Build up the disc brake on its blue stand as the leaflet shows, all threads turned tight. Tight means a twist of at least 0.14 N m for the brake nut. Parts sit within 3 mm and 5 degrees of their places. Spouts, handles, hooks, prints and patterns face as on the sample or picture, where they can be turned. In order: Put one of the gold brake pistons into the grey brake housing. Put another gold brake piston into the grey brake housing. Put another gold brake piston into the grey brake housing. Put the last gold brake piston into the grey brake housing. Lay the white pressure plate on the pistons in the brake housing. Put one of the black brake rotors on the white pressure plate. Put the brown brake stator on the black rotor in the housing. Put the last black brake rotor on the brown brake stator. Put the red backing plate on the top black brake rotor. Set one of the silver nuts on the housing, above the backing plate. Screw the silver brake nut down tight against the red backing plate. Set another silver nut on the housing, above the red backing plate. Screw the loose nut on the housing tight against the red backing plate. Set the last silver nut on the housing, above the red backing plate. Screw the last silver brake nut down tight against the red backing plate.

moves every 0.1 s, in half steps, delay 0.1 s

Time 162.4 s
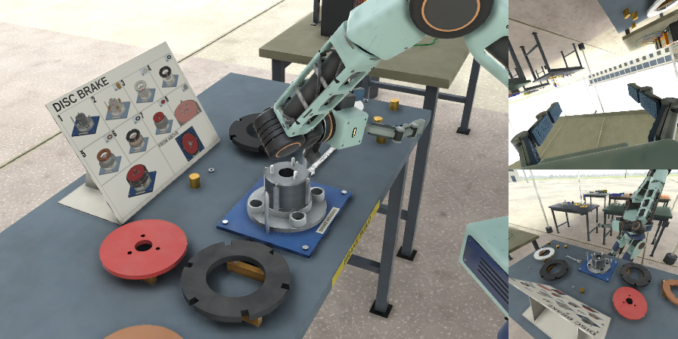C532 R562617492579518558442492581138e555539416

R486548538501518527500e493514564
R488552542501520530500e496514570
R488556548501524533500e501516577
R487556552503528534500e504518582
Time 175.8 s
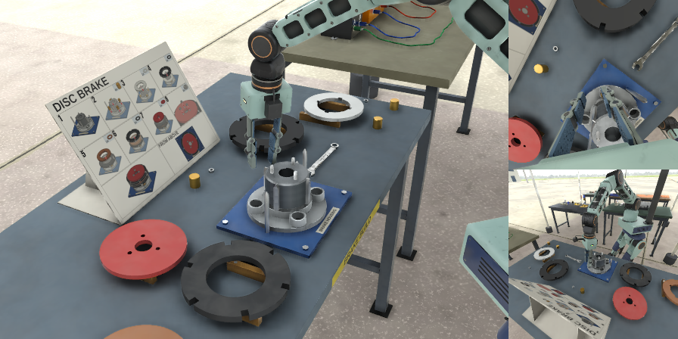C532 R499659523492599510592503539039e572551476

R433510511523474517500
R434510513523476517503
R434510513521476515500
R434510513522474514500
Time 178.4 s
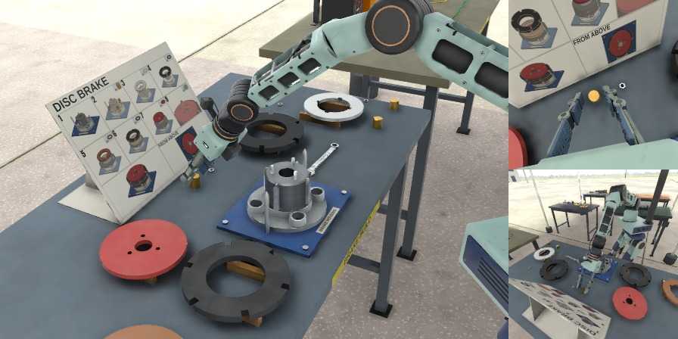C532 R461674531455582536563500577045e557568472

hold
hold
hold
hold
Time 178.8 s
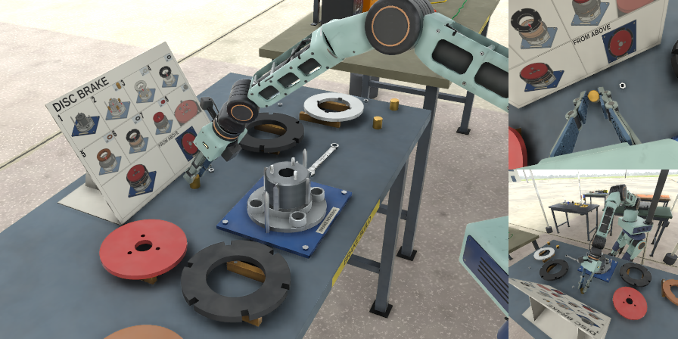C532 R461674531455582536563500577025e557568472

hold
R500498500
R500488500
R500476500
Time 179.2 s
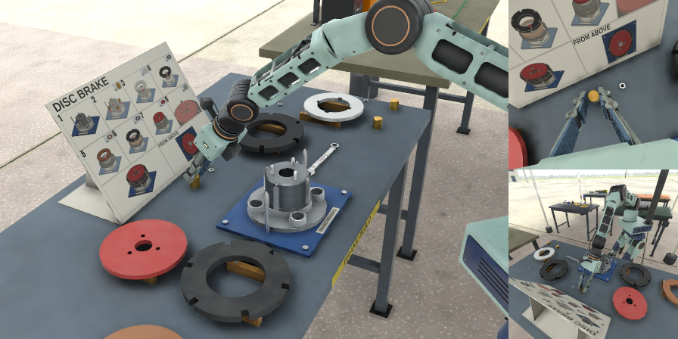C532 R461673531455582536563500577024e557568472

R500464500
R500460500
R498466499e515482504
R500476500
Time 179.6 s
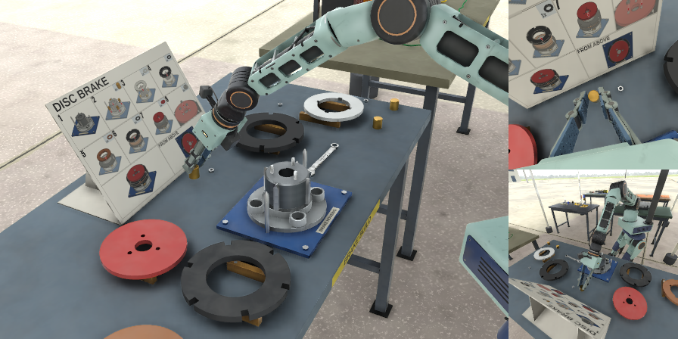C532 R461666531455582536563500577024e559564472

R502488501
R500496500
hold
hold
hold
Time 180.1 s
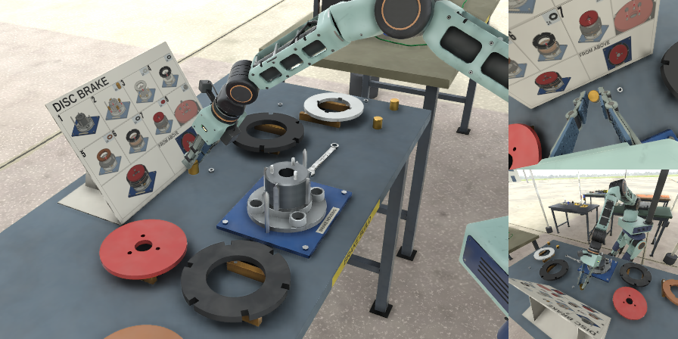C532 R461664531455582536563500577024e560562472

hold
Re508504512
hold
R510488495
R519474487500502500500
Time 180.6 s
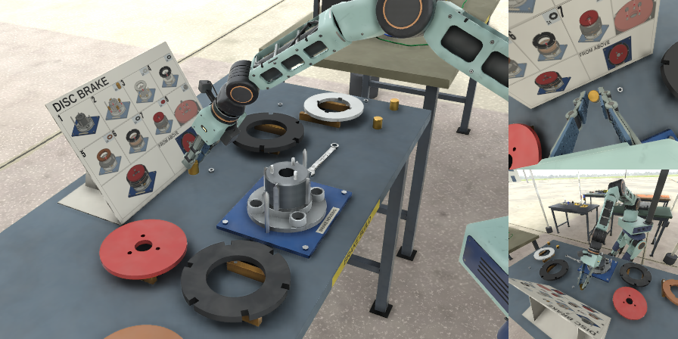C532 R461664531456582536563500577024e561563474

R532456477
R543446468498504499500
R551432462498506499500
R556426458500508497500
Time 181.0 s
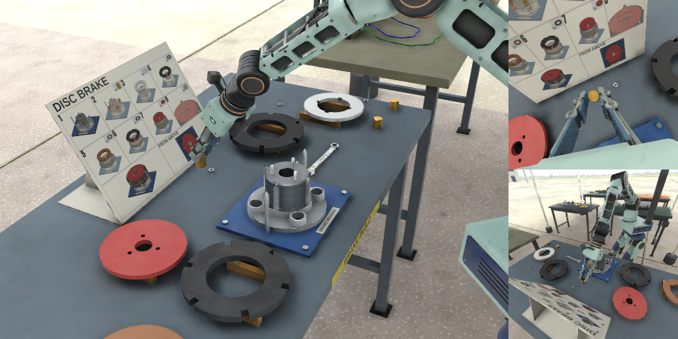C532 R467655527456582537565500576024e566551469

R559422455501508498500
R557424457498506499500
R559424455498506499500
R563428454498508499500
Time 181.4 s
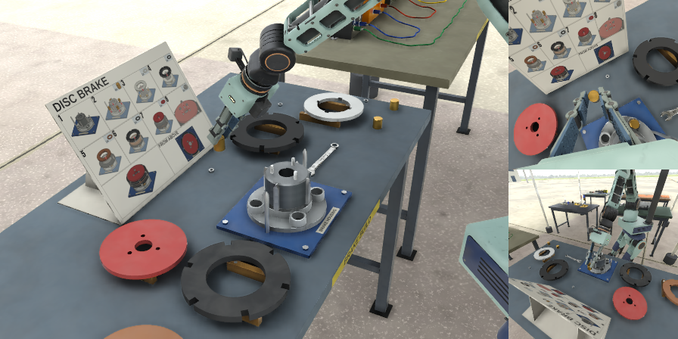C532 R481637517458582540569500572024e578529455

R566438446498510499500
R572452443500512497500
R576470438500512497500
R578484432498514499500
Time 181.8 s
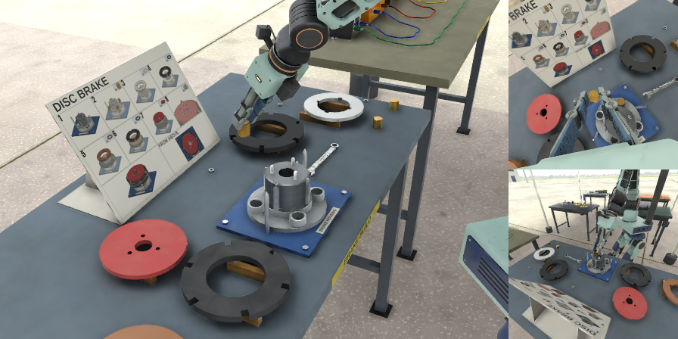C532 R495625507461582542574500568024e588519445

R577506431498516499500e544470445
R574526431500518497500e530480455
R562554439500518497500
R545576449498516499500
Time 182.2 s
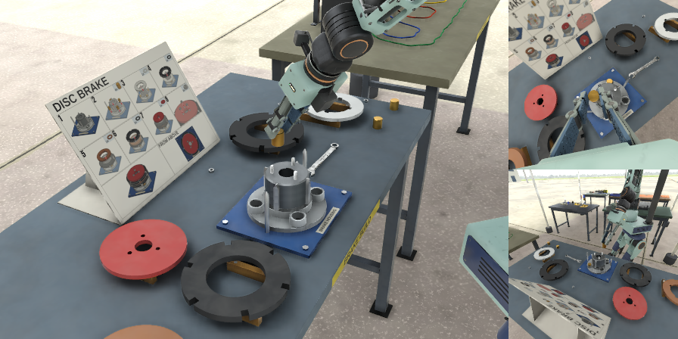C532 R511626492466582547581500559024e597513432

R531592461498514499500
R523598470498512499500
R515592479500510500500e428534505
R509582489500508500500e435536515
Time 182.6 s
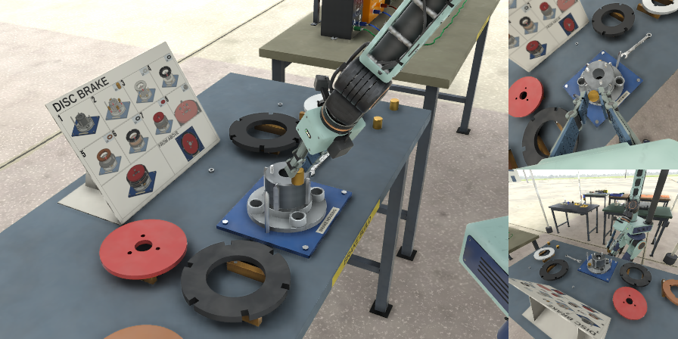C532 R519644484471582550586500550024e587516429

R504562498
R500544506
R500522506
hold
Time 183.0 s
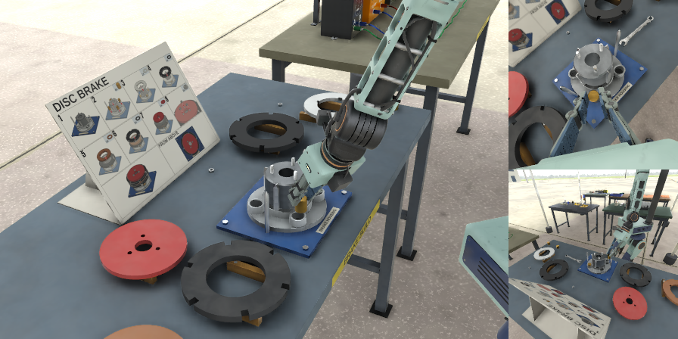C532 R520659483473582551588500547024e575523433

hold
hold
hold
R495506509500502500500
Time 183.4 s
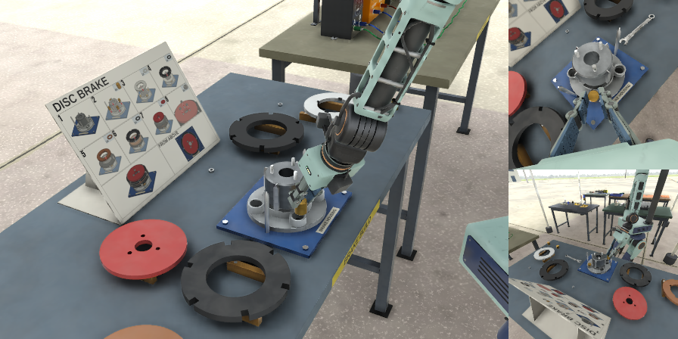C532 R520659483473582551588500548024e575523433

R493514518
R494520516
R498518509
R499516502
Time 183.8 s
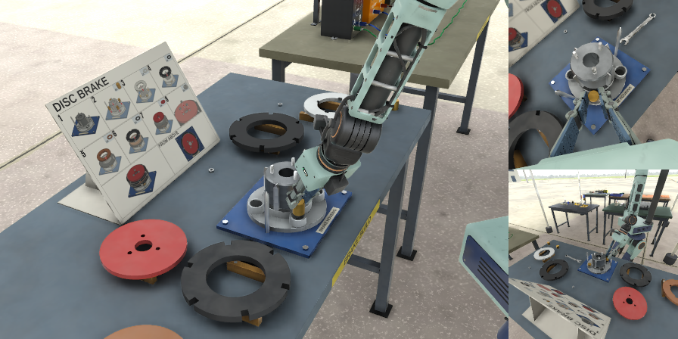C532 R519662486473582551588500547024e572526435

R500516500
R500516500
R500518500
R500522500
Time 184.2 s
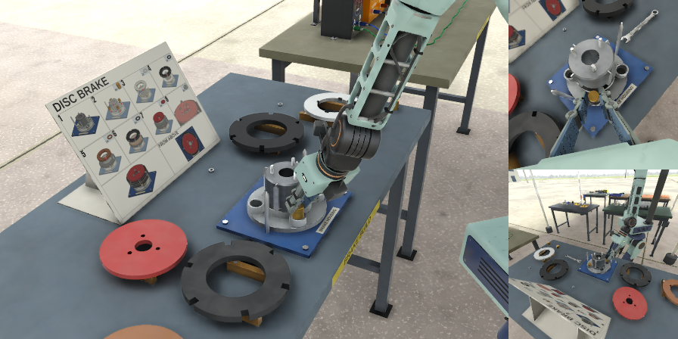C532 R519665486473582551588500547024e570528437

R500524500
R500524500
R500524500
Re487510500
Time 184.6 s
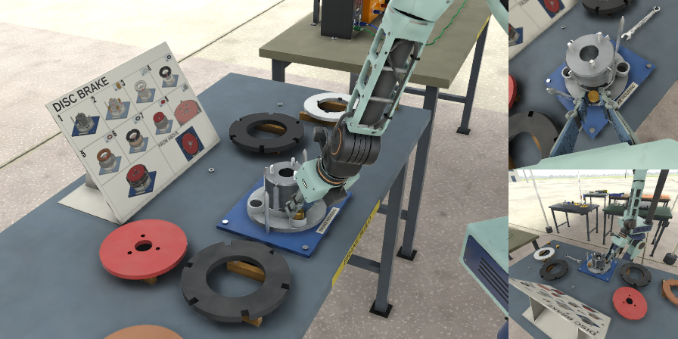C532 R519668486473581551588500547024e568530439

R500518500
hold
hold
R500510500
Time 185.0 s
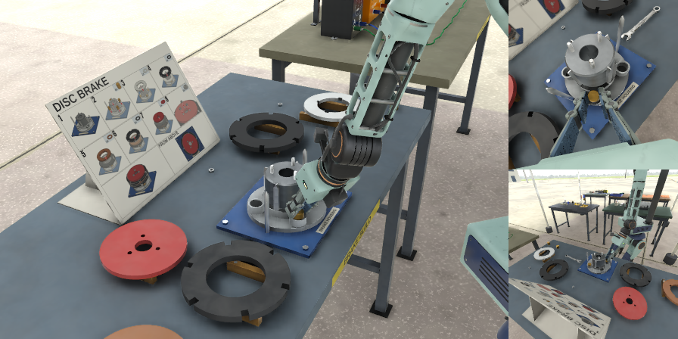C532 R519668486472581552588500547024e567530438

R500504500497500497512
R500502500
hold
hold
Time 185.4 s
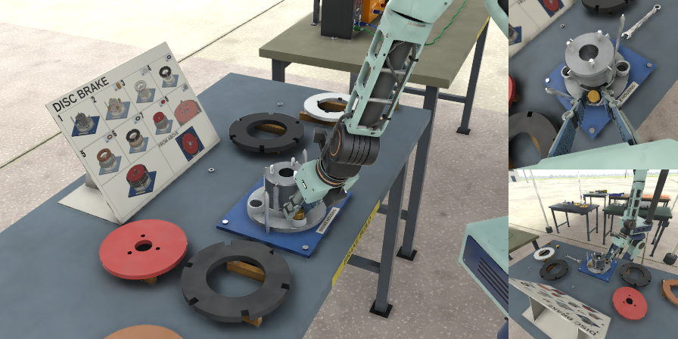C532 R519669486473582551589500547037e568530438

hold
hold
R501488498
R504474495
R504464493
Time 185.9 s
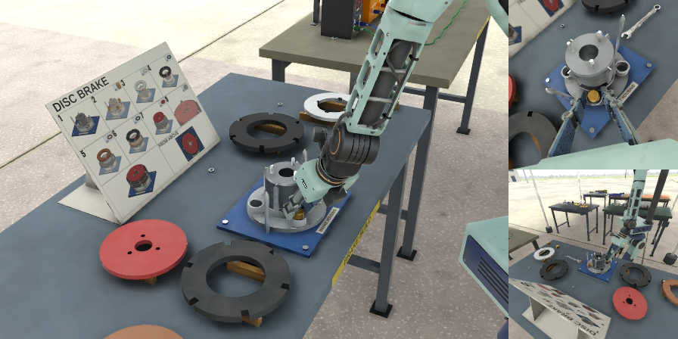C532 R519668486473582551588500547036e568529437

R504460493
R504466493
R504476495
R501488498
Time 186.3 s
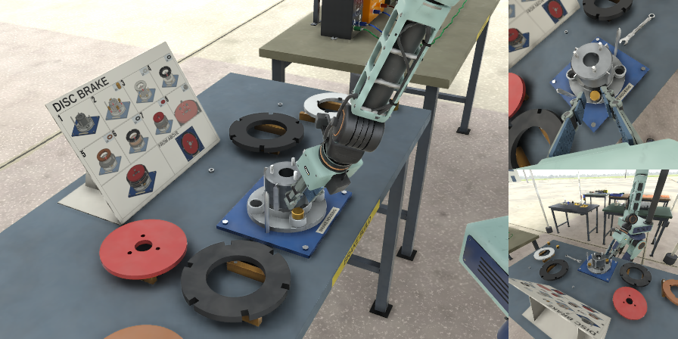C532 R520660484473582551588500547036e574524433

hold
hold
hold
B500499503
B502496510
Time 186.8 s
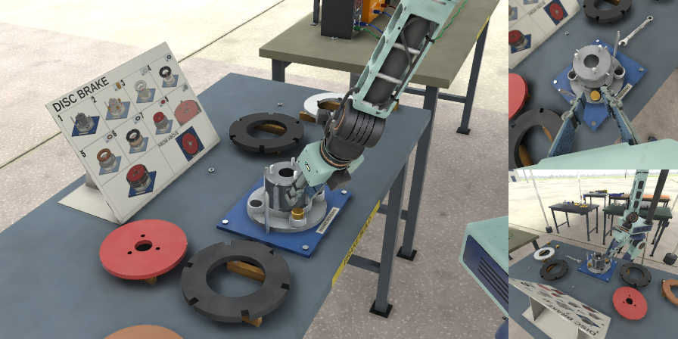C532 R520658484473582551588500547037e576523432

B504491521
B505486532
B507481543
B509478553
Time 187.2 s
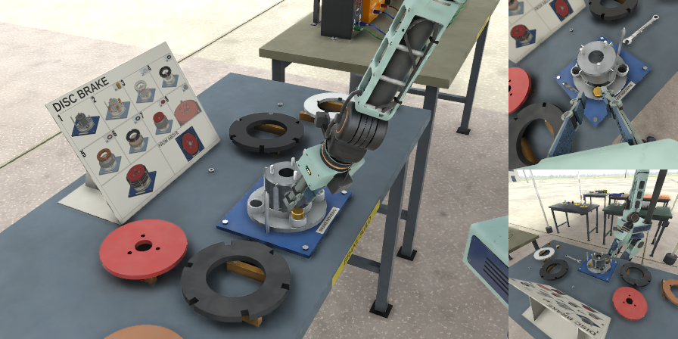C532 R519658480471582549586500552037e577523432

B511474561
B512472567
B513469573
B514468577
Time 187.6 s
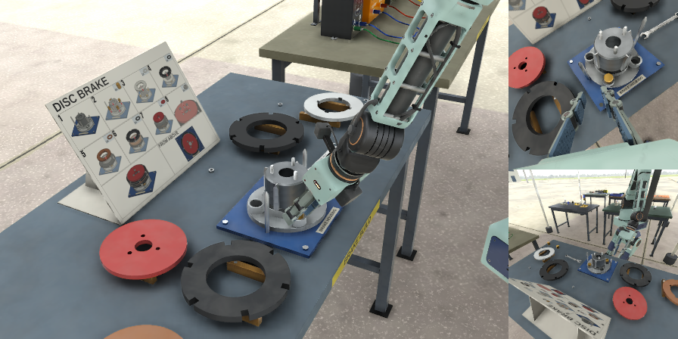C532 R518658467462582543575500566036e584523430

B515467578
B515467579
B514468577
B514470574
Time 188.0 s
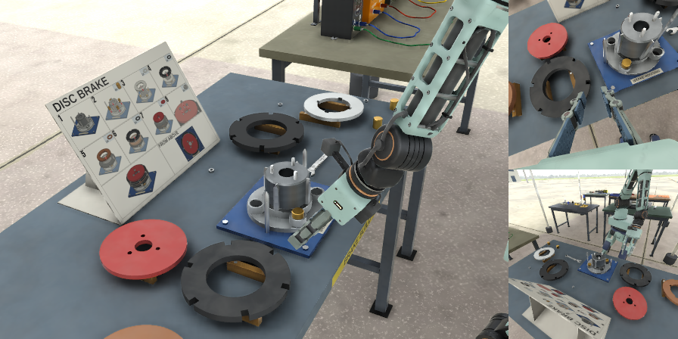C532 R519658450453582533558500582036e592523430

B513472569
B511474562
B509476556
B508480546
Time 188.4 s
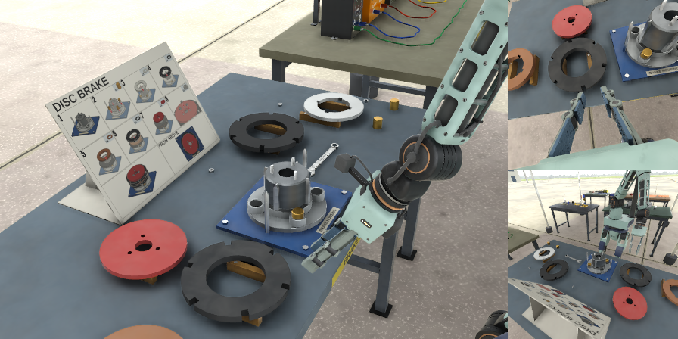C532 R525658434447582521537500593037e601523432

B506485536
B505489527
B503494515
hold
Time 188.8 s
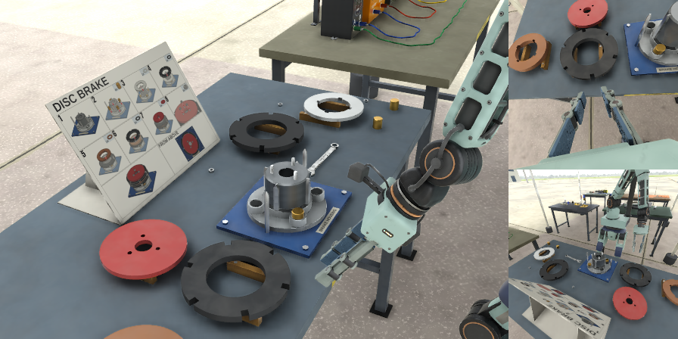C532 R528658428445582516528500596037e604523433

hold
hold
hold
R505498518498502498500
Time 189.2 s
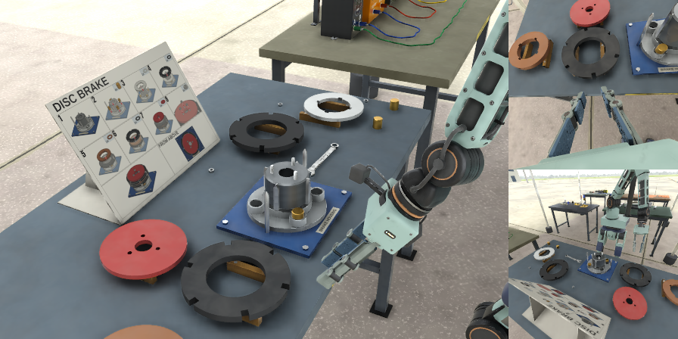C532 R528658428445582516527500596037e604523433

R512494537498506496500
R519492559496510496500
R526490573494512494500
R529488586494512492500
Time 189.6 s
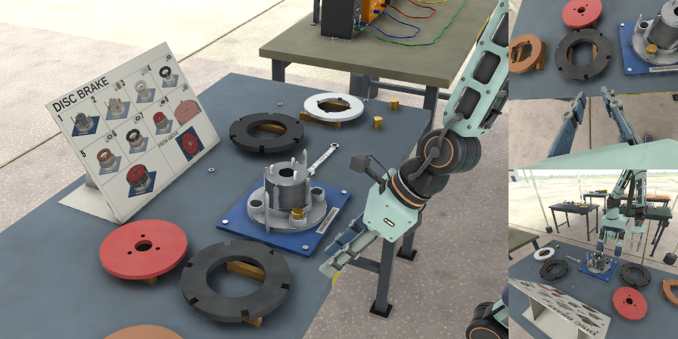C532 R531657435447583516531501595037e605521437

R532486596494514492500
R534486600494514492500e528480538
R534488596494514492500e528484530
R529490584496514494500
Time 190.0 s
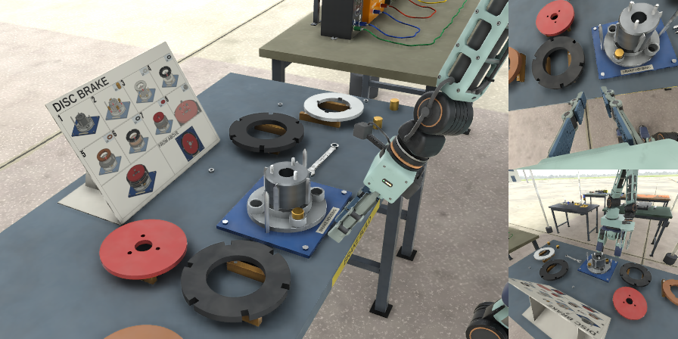C532 R537654456453587517540504591036e611516447

R524492573496512494500
R520492565496510494503
R515494555498508496500e507494522
R515494547498508496500e509494546
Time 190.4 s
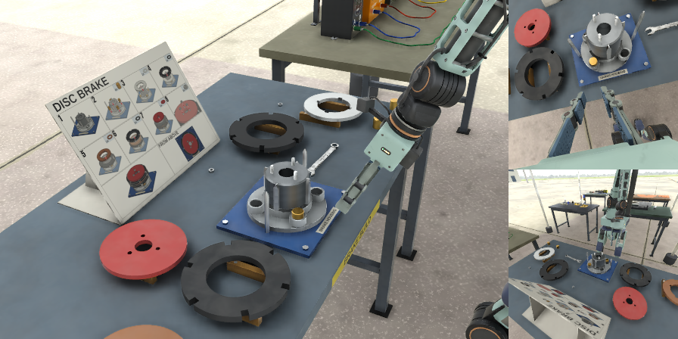C532 R543652472458589516548506587037e615514451

R515494545498508496500e513494553
R514494543498506496500e515496547
R515494545498506496500e517496545
R519492557496508494500e519496547
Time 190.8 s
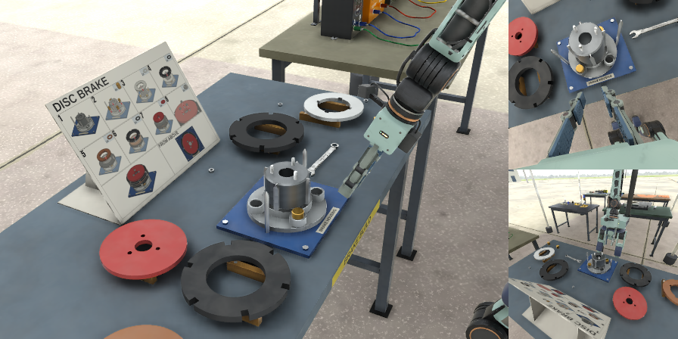C532 R546650484462591517554507584040e619512464

R522490567496510494500e521498547
R524490575496512494500e523500545
R529490586496514494500e523502547
R532490598494514492500e521504551
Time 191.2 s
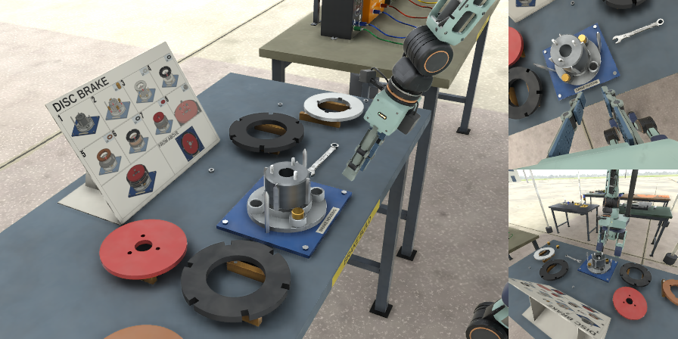C532 R550649496467593517560507580040e622512471

R534496604492514492500
R534502602494514492500
R536510600494516492500
R536516600494516492503
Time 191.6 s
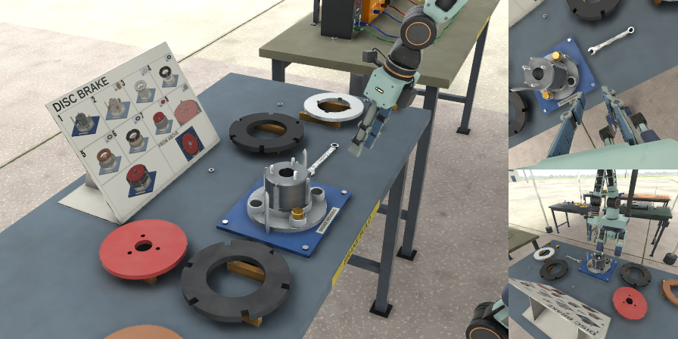C532 R557647517474595514568508573040e626513483

R534520602494516492500
R534520600496514492500
R534522596496514492500
R534522598495514490500
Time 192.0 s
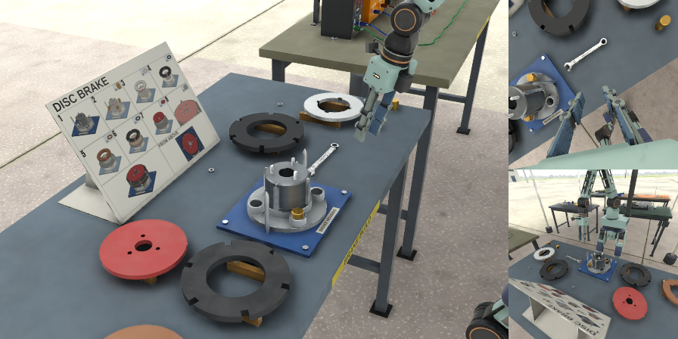C532 R564651539481597511576507564043e626519496

R532522598494516492500
R532522598494516492500
R534522596496514492500
R534522598496514492500
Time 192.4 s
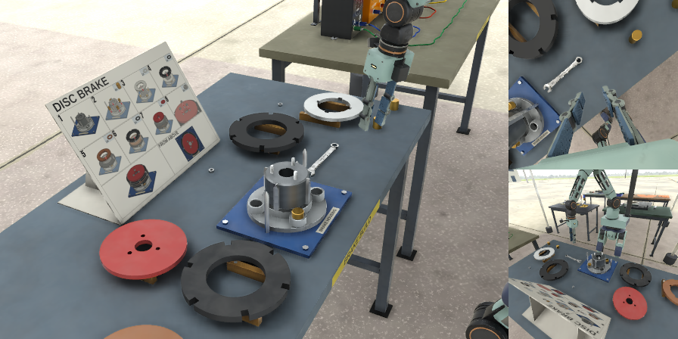C532 R571656561488599508583506555042e625527510

R534522598496516492500
R532522596494516492500e499560560
R532522596494514492500
R531522592496514492503
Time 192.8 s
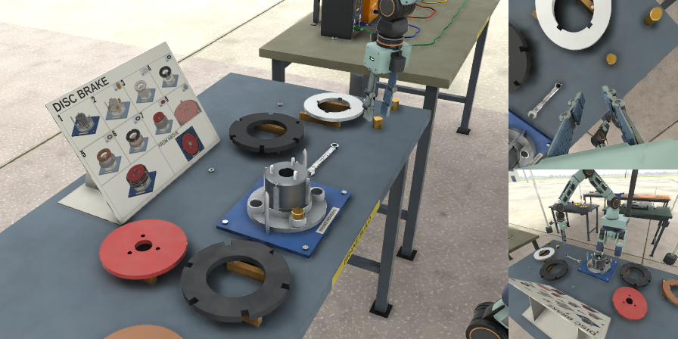C532 R578661582495600503589503545043e624539523

R527522581498512494500
R517522559498508496500
R510528535500504498500
R503524514
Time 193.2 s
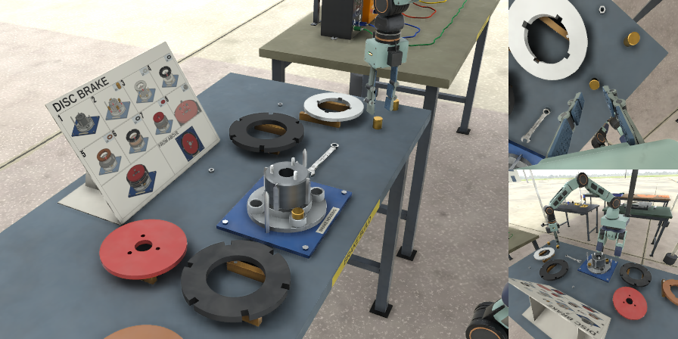C532 R584666599500600499593501537046e623553533

R500512504
R500502500
hold
hold
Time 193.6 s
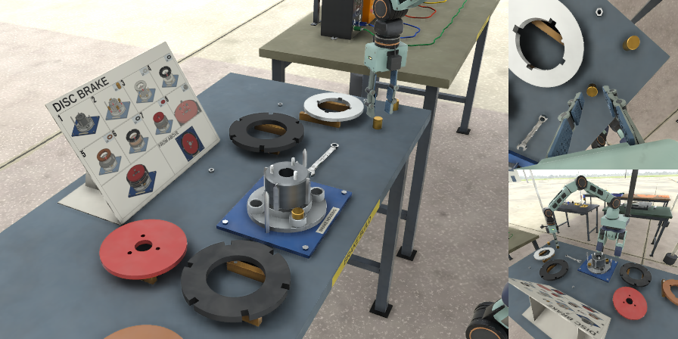C532 R584669601500600500593500536046e622556535

hold
R496512500500502500500
R494522498
R496526498
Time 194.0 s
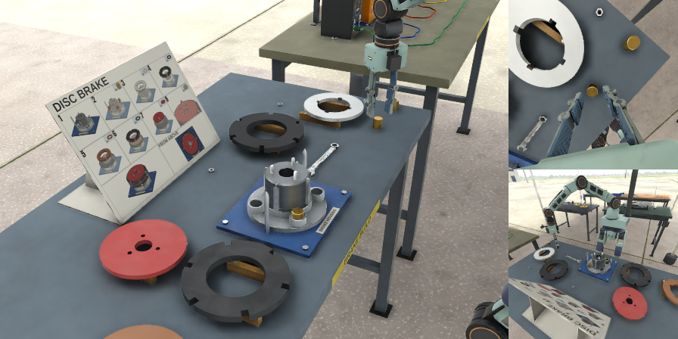C532 R584670601500600500593500536046e622556535

R500520500
R502512500
hold
R500500500
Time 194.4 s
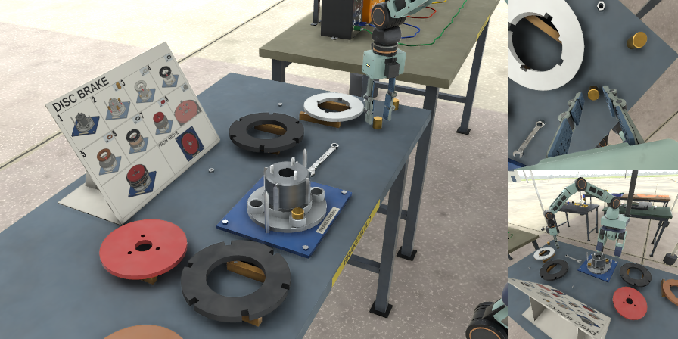C532 R583674601500600500593500536046e621559536

R500500500500500500470
hold
hold
hold
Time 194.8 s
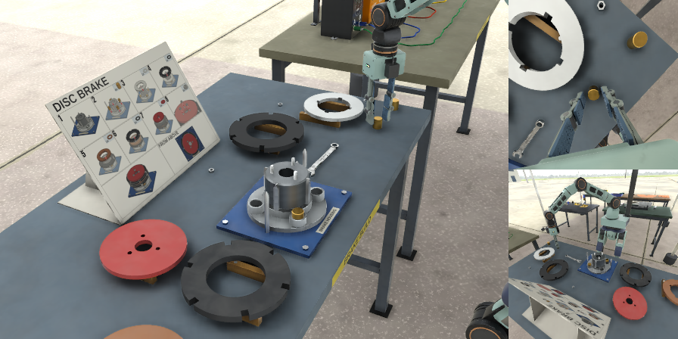C532 R583674601500600500593500536033e621559536

hold
hold
hold
hold
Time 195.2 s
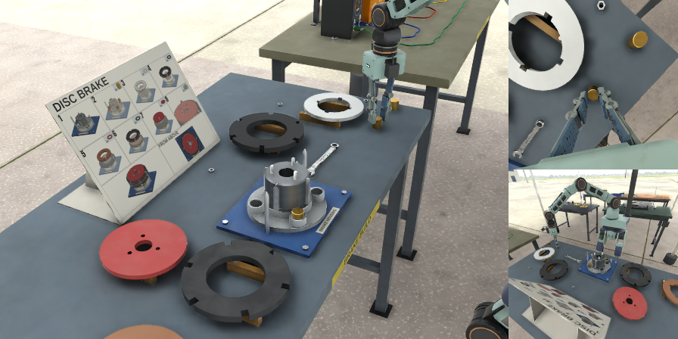C532 R583674601500600500593500536024e621559536

R500498502
R500488502
R500476500
R500464498
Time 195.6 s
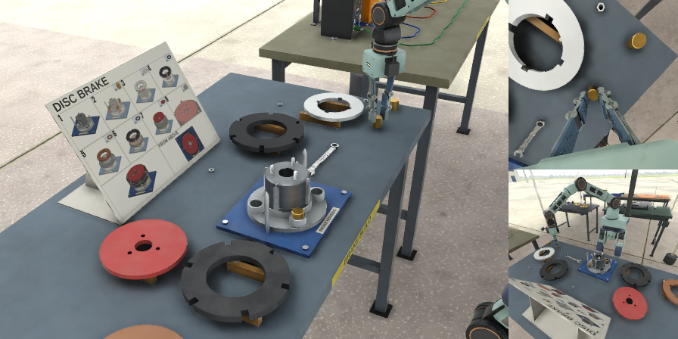C532 R583673601500600500593500536024e621558535

R500462498
R500466500
R500476500
R500486502
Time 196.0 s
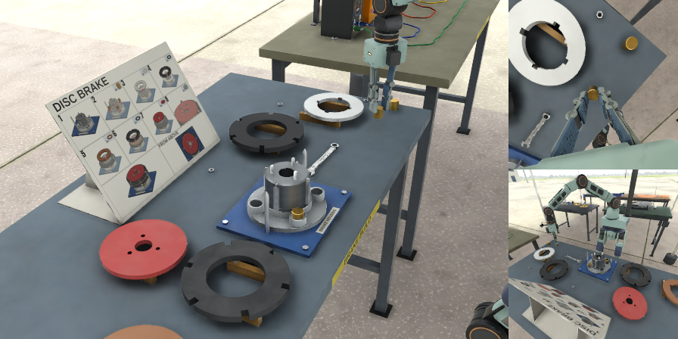C532 R584665601500600500593500536024e622554533

hold
hold
hold
R489488489500496500500
R479474475500490500500
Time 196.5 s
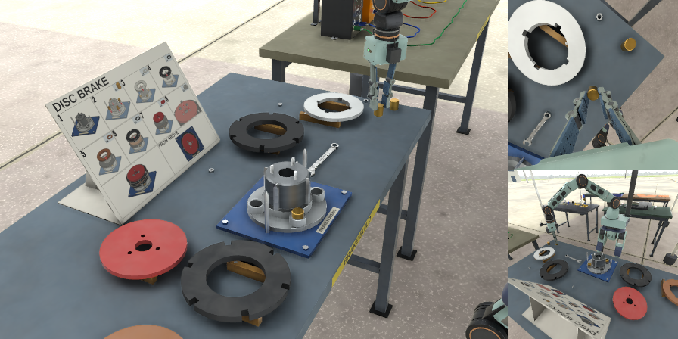C532 R583664601500600500593500536024e622554533

R466458462500484498500
R457450452500480498500
R449440445500476500500
R448434439500476500500
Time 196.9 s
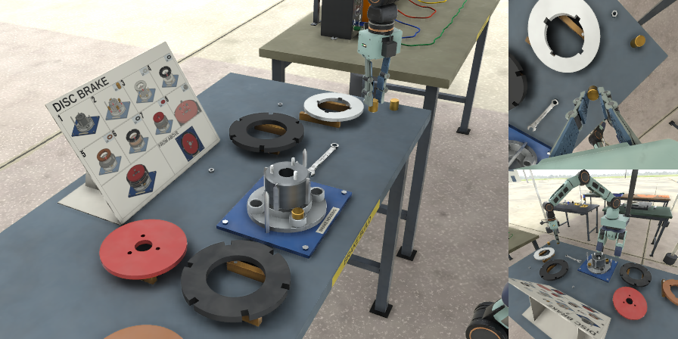C532 R577656593500600500589500546024e620547528

R444432437498474500500
R442434437498474500500e496464466
R442440435498474500500e496468466
R442446433498472500500e490472465
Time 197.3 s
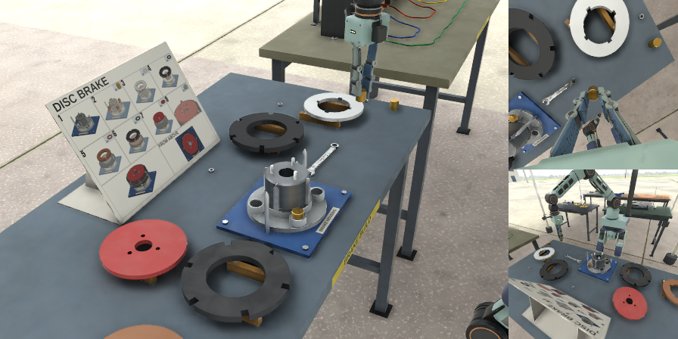C532 R565642580500600500578500562024e618537519

R436458430500470500500e484480467
R432470424500468500500
R431482422500468500500
R429492420498468500500
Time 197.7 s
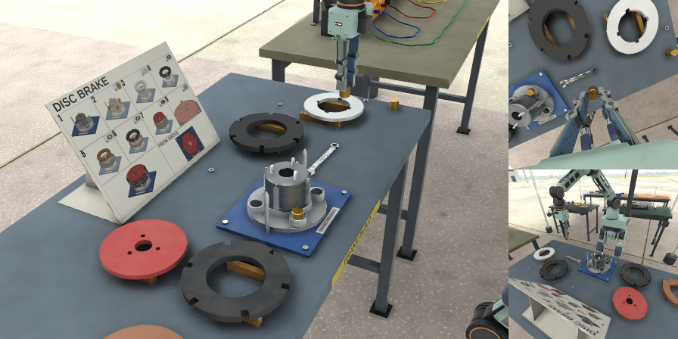C532 R551632564500600501562499578024e615532511

R427498420498466500500
R427500420500466500500
R429500420500466500500
R429500420500466502500
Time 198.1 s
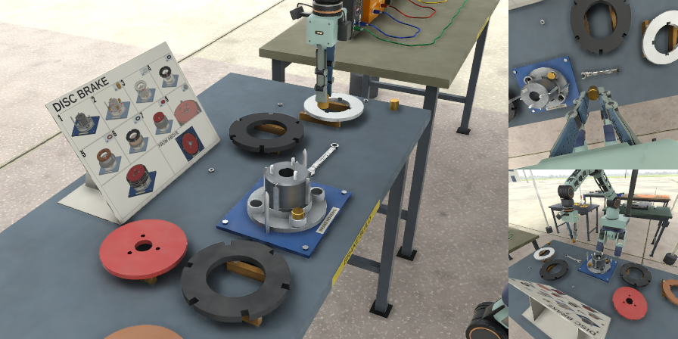C532 R536631546500600500541499591024e608532507

R429500422498468502500
R427500418498468502500
R427500420500468500500e459522486
R429500420500466500500
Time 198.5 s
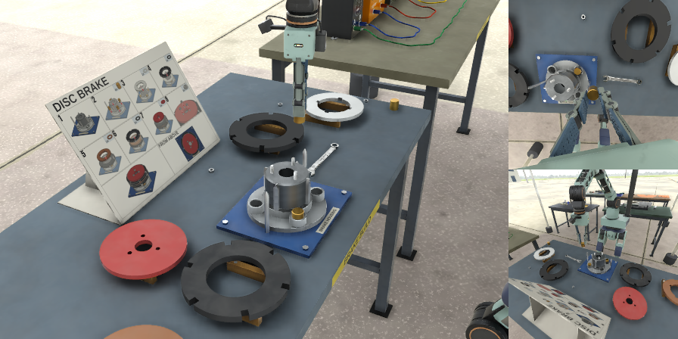C532 R521631529500600500517500599024e600534502

R429502422500466502500
R429506420500466502500
R434522424500468500500
R440544433500472500500
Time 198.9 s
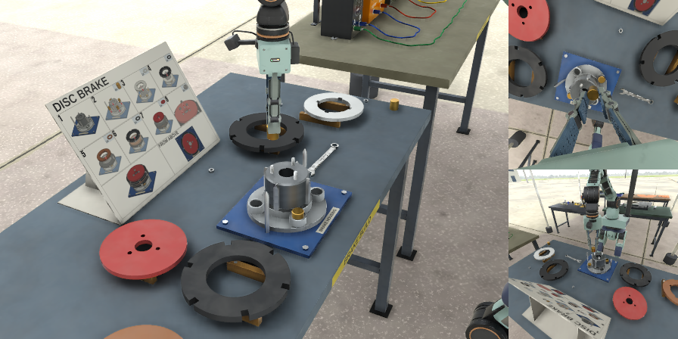C532 R505632511500600500491500600024e590541498

R453572451500480502500
R470588466500486502500
R485590479500490502500
R495580488500494502500
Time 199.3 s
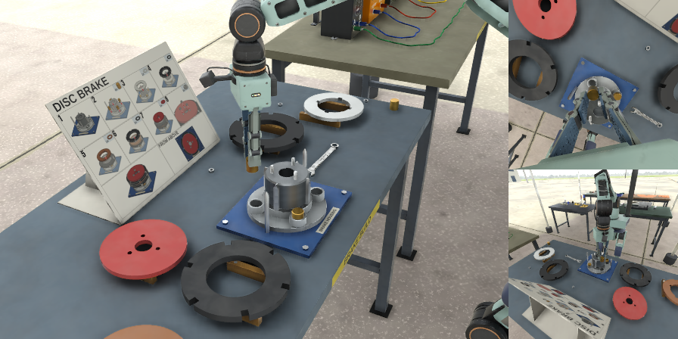C532 R495646500500600500475500597024e579551495

R504558496
R508538502
R506518502
hold
